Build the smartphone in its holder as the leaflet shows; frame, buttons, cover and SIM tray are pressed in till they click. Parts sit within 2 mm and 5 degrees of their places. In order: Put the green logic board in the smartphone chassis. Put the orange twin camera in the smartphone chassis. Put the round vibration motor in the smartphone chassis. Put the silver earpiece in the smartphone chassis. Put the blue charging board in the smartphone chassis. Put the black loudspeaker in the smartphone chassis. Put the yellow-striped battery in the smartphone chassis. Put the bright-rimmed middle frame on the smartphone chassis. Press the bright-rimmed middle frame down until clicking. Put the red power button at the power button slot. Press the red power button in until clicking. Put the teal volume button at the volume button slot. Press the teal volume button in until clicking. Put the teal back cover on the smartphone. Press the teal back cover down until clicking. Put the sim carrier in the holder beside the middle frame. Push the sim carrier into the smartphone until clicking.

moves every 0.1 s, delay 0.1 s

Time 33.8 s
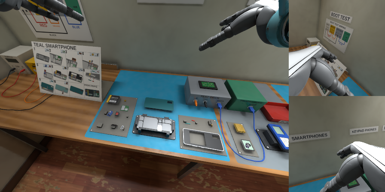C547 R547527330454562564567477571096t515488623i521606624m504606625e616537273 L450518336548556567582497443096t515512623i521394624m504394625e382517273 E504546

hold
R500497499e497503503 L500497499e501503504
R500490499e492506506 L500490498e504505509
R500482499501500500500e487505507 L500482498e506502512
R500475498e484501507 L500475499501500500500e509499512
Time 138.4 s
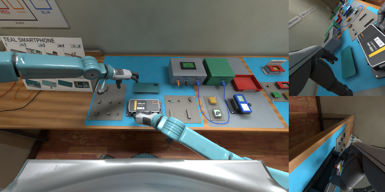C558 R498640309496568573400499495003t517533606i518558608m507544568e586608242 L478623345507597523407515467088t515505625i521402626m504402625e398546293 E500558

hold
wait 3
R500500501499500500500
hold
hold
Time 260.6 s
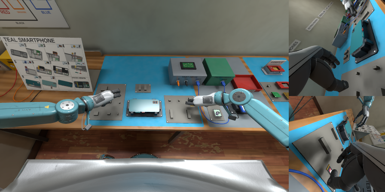C558 R569643325497591541400496501013t517527606i517567608m506543574e619585243 L459629324509586551419536454051t515486625i521420625m504420626e377559265 E500558

R500510500499500500500
R500505500
hold
hold
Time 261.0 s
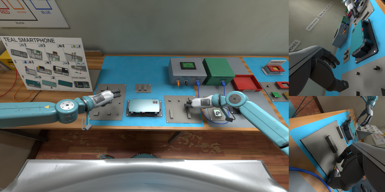C558 R569648325497591540400496501013t517527606i517567608m506543574e617587243 L459629324509586551419536454051t515486625i521420625m504420626e377559265 E500558

R500501500498500500500t500499500
R500501500496500500500
R500500500496500500500
R500500500496500500500
R500500500496500500500i500500499
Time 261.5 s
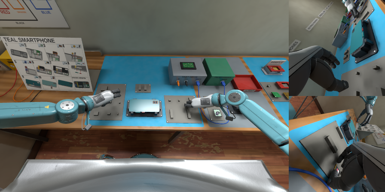C558 R569648325497593536400496501013t517527606i517567608m506543574e617587245 L459629324509586550419536454051t515486625i521420625m504420626e377559265 E500558

R500499500495500500500
R500499501495500500500
R500499501496500501500
R500499500496500501500
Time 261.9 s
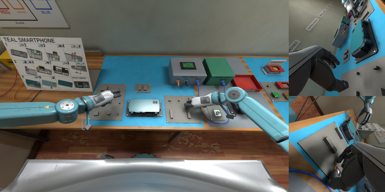C558 R569648324497595530400496501014t517527606i517567607m506543574e616587247 L459629324509586550419536454051t515486625i521420625m504420626e377559265 E500558

R501500500495500500500i500500501
R500500501496500500500
R500499501496500500500
R500500500495500500500
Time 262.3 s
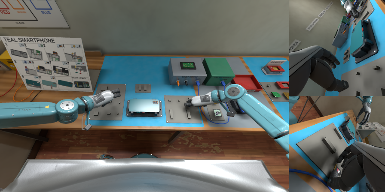C558 R569648324496597524400496501014t517527606i517567608m506543574e615587250 L459629324509586550419536454051t515486625i521420625m504420626e377559265 E500558

R500500500495500500500
R500500500496500500500
R500500500496500500500
R500500501496500500500
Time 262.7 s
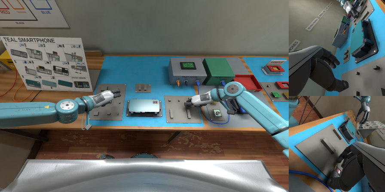C558 R569648324496598518400496502014t517527606i517567608m506543574e614587252 L459629324509586550419536454051t515486625i521420625m504420626e377559265 E500558

R500501501496500500500
hold
R500502499499500500500
hold
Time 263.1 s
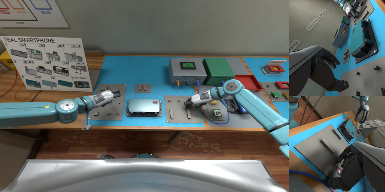C558 R569648324496599513400496502014t517527606i517567608m506543574e613587255 L459629324509586550419536454051t515486625i521420625m504420626e377559265 E500558

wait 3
R500501500t500502501i500497500
Rt501505501i501495500
Ri501495500
Rt500503500i500495500
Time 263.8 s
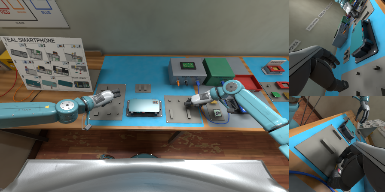C558 R569649324496599512400496502012t517527606i517566608m506543574e613587255 L459629324509586551419536454051t515486625i521420625m504420626e377559265 E500558

Rt500502500i500495500
Ri500495500
Rt500498500i500499500
Rt500501498i500498498m500500499
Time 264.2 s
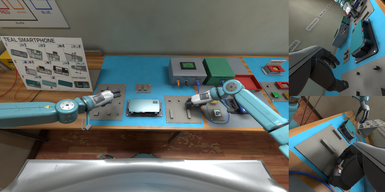C558 R569649324496599512400496502006t517531607i518560608m506543574e613587255 L459629324509586551419536454051t515486625i521420625m504420626e377559265 E500558

Rt501502498i501497498m500500497
Rt501503499i501496499
Rt500503499m500500497
Rm500500497
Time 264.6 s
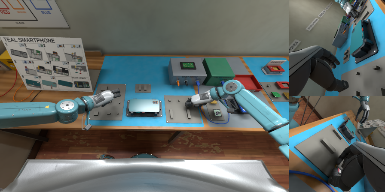C558 R569649324496599512400496502006t518531606i518560608m506543572e613587255 L459629324509586550419536454051t515486625i521420625m504420626e377559265 E500558

Rm500500497
hold
R500499500m500500497
R500497500
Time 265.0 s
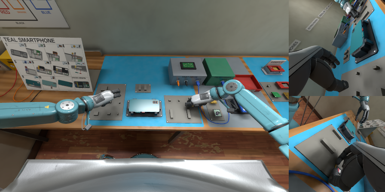C558 R569649324496599512400496502005t518532607i518560608m506543568e613587255 L459629324509586551419536454051t515486625i521420625m504420626e377559265 E500558

R500495500
R500493500i501495497m500501498
R500491499
R500490498
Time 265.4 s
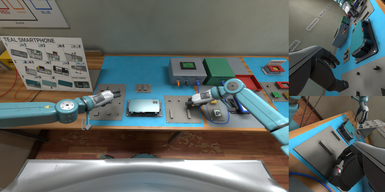C558 R569646324496599512400496502005t518532607i519560609m506544565e614586254 L459629324509586550419536454051t515486625i521420625m504420626e377559265 E500558

R500493498
hold
hold
hold
R493492497
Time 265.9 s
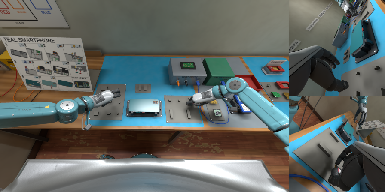C558 R569644323496599512400496502006t518532607i519560608m506544565e615585254 L459629324509586550419536454051t515486625i521420625m504420626e377559265 E500558

R486484493500501500500
R480482489499502500500
R475484486
R468489483500501501500
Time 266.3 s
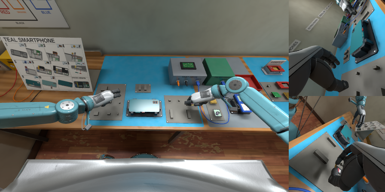C558 R564639321497599512400496503006t518532607i519560608m506544565e617584252 L459629324509586551419536454051t515486625i521420625m504420626e377559265 E500558

R464493480500502501500
R462495479500502501500
R462496480
R461497481500501501500
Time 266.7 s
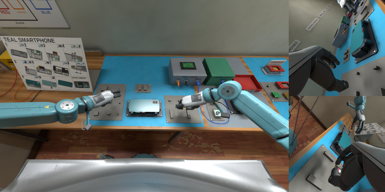C558 R550635312496599512400496506006t518532607i519560608m506544565e616586250 L459629324509586550419536454051t515486625i521420626m504420626e377559265 E500558

R461498483500502501500
R462500485
R462502488500501500500
R462504490500502500500
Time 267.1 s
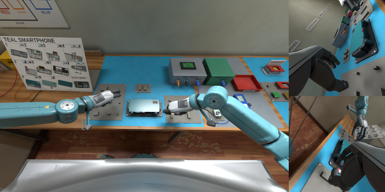C558 R533634305496599512400495508006t518532607i519560608m506544565e610592250 L459629324509586550419536454051t515486625i521420625m504420626e377559265 E500558

R462505492
R463506494500501500500
R465507495500501500500
R471508498
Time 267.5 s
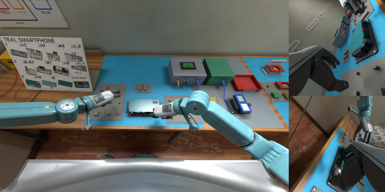C558 R517636301496599512401495510006t518532607i519560608m506544565e599600253 L459629324509586550419536454051t515486625i521420625m504420626e377559265 E500558

R477508502500501501500
R484508504
R490507504
R496504503
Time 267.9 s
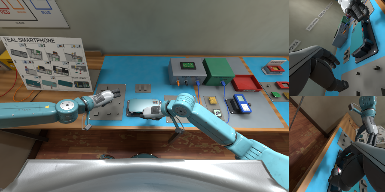C558 R507640301496599512401494511006t518532607i519560608m506544565e590604254 L459629324509586550419536454051t515486625i521420625m504420626e377559265 E500558

hold
hold
R500501502
R500501503
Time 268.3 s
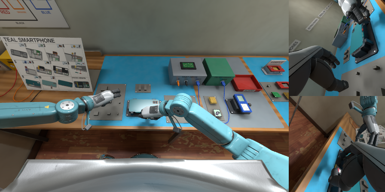C558 R506641302496599512401494511006t518532607i519560608m506544565e589604255 L459629324509586551419536454051t515486625i521420625m504420626e377559265 E500558

R500500503
R501500502
hold
R500500501
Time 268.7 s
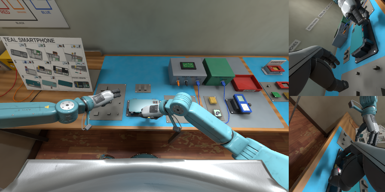C558 R506641303496599512401494511006t518532607i519560608m506544565e589604255 L459629324509586550419536454051t515486625i521420625m504420626e377559265 E500558

hold
R500500500
hold
R500500500
R500500501
R500499502
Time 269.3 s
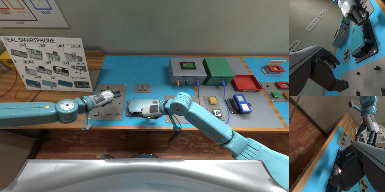C558 R506641304496599512401494511006t518532607i519560608m506544565e589604256 L459629324509586550419536454051t515486625i521420625m504420626e377559265 E500558

R500499502
R500500502
R500500502
R500500503
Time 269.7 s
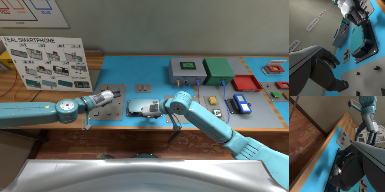C558 R506641304496599512401494511006t518532607i519560608m506544565e589604256 L459629324509586550419536454051t515486625i521420625m504420626e377559265 E500558

R500500503
R500500503
R500500503
hold
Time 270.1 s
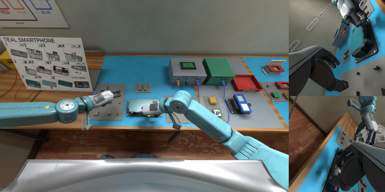C558 R506641306496599512401494511006t518532607i519560608m506544565e588603257 L459629324509586550419536454051t515486625i521420625m504420626e377559265 E500558

R500500501
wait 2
Rt500501499i500497498
Rt500500501i500499500
Rt500499500i500501500
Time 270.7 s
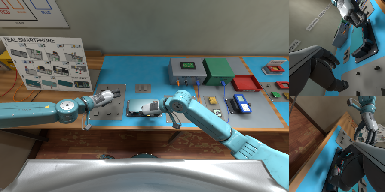C558 R506641306496599512401494511006t518532607i519560608m506544565e588603257 L459629324509586550419536454051t515486625i521420625m504420626e377559265 E500558

Rt500498500i500502500
Rt500497500i500505500m500500501
Rt500497500i499505500m500499505
Rm500500506
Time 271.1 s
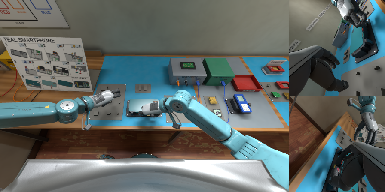C558 R506641306496599512401494511008t518530607i518561608m506544565e588603257 L459629324509586550419536454051t515486625i521420625m504420626e377559265 E500558

Rm500500506
Ri500501499m500500504
Rm500500503
Rm500500502
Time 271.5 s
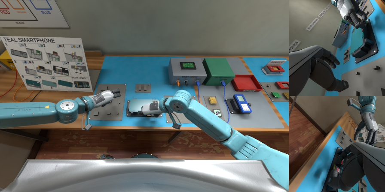C558 R506641306496599512401494511012t518528607i518566608m506544572e588603257 L459629324509586550419536454051t515486625i521420625m504420626e377559265 E500558

hold
hold
R500495498 L506496498498497499500
R501489497500501500500t499497499i499503500 L512492497497493498500
R504480499500503500500t499492501i499508500 L518492495495490496500
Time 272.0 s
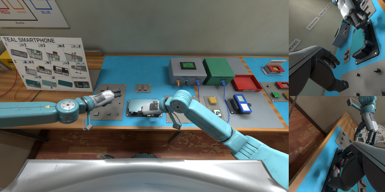C558 R506639305496599512401494511013t518528607i518566607m506544574e588603257 L461628324509587549421536451051t515486625i521420625m504420626e377559266 E500558

R510474501501505501500t498487502i498513502e506498498 L522494493493488495500
R520472504501510503500t497484510i498516511 L524496492493487495500
R529474506502515505500t498485514i499514517 L525498492494486494500
R533479507503517506500t501484513i499515513 L526499492494486494500
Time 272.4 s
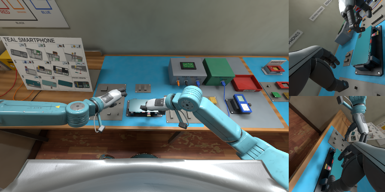C558 R512629307494599514403491523036t515512614i515583616m506544574e592602256 L470626321507590542433536434051t515486625i521420625m504420626e382562272 E500558

R533485508503517505500t503482508i500516506 L525499492494486493500e524519516
R533489508503517505500t501485502i500515499 L524500492495486493500e525519514
R533491508504518505500t499491500i501509499 L524501491495486493500e526522511
R533492507504518504500t498495499 L525501492495486492500
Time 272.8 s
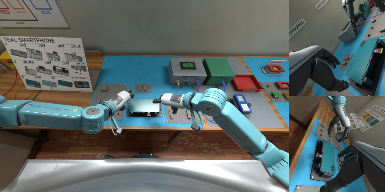C558 R526622310490597521413482546067t517492624i515603624m506544574e602600246 L480626317508593536453535419051t515486625i521420625m504420626e392571278 E500558

R533494507504517504500 L525502492496486492500
R533496508505517504500 L524503492497486492500
R533498507505518504500 L524504492497487492500
R533499507505518503500e497501469 L524505491497487492500e531523499
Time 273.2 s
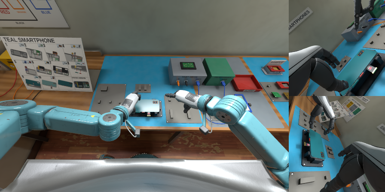C558 R540620314490595529429473565071t515488623i516605624m506544574e608597234 L491627314512594532475535410051t515486625i521420625m504420626e404582280 E500558

R532500507506518502500 L524507491498486492500e533522497
R532502507506518502500 L523509492499486491500e532522493
R530504507505516502500 L522510492499488492500
R523506506504513501500 L516511494499491494500
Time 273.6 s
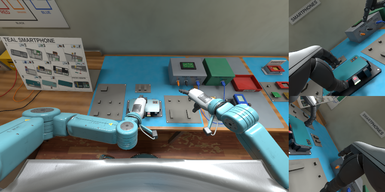C558 R554620317495592538449465578072t515488623i516605624m506544574e606597221 L501630310517593532498533406051t515486625i521420625m504420626e417591279 E500558

R515507504503509500500 L510511497500495496500
R508505502502505500500 L505508498500497498500
R503503501 L503505498
R501501500
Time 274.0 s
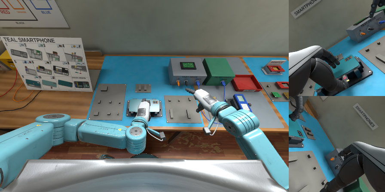C558 R560622319499591542459461582072t515488623i516605624m506544574e602599215 L506634308519592533507533406051t515486625i521420625m504420626e424597275 E500558

hold
R500500500
hold
L500500501
L499505503501500500500
L499509504
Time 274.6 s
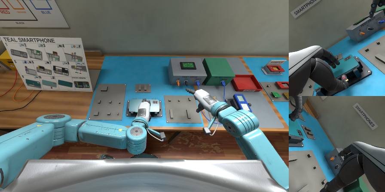C558 R560622319499591542459461582072t515488623i516605624m506544574e601599215 L506634309519592533506533406051t515486625i521420625m504420626e424597275 E500558

L499507505
L500503505
L500499505
L500498504
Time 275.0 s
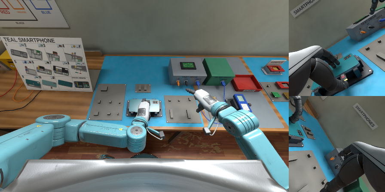C558 R560622319499591542459461582072t515488623i516605624m506544574e601599215 L505637311519592534507533406051t515486625i521420625m504420626e424597275 E500558

L500498504t500499499m500501499
L500498504
L500498506
L500499506t500497500
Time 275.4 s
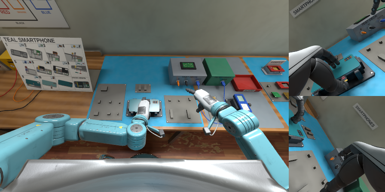C558 R560622319499591542459461582072t515488623i516605624m506544574e601599215 L505636312519592534506533406052t515487624i521420626m504421625e424596275 E500558

L500500507e500497505
L500500507e500496505
L500500507t501495500e500497503
L500500508e500498502
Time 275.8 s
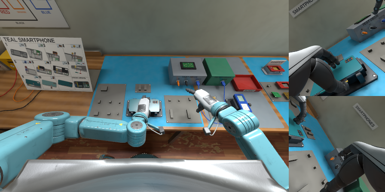C558 R560622319499591542459461582072t515488623i516605624m506544574e601599215 L505636315519592534506533406053t515489624i521420625m504421625e424595277 E500558

L500500508t501492500e500498503
L500499509
L500499509t501491500
L500500508t501490499
